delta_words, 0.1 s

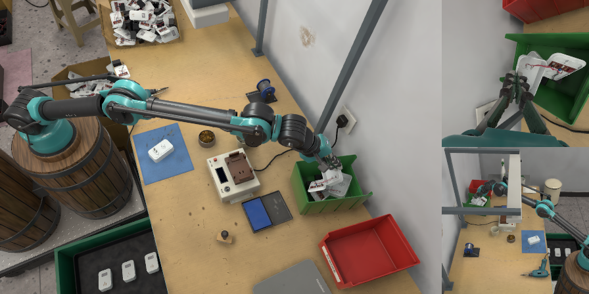R 368 855 464, 69 72 -4, -72 69 -6, 1. Camera 1028, -1 85 53, 100 1 0

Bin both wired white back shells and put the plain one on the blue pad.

R right 1 down 33 near 1 tipnear 1 tipleft 2 close 1
